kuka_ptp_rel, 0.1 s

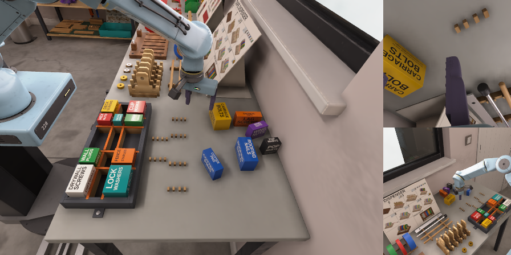R joints 20 52 34 82 -50 65 -67, 657 -4 102, -1 0 -100, -95 31 1, 67. Torso joints 517. Base. Camera 630 -509 510, 5 69 -73, 100 -2 6

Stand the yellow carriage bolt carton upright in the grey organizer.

PTP_REL {A1 -1.46, A2 3.02, A3 0.18, A4 -6.39, A5 -1.54, A6 3.61, A7 -8.78}
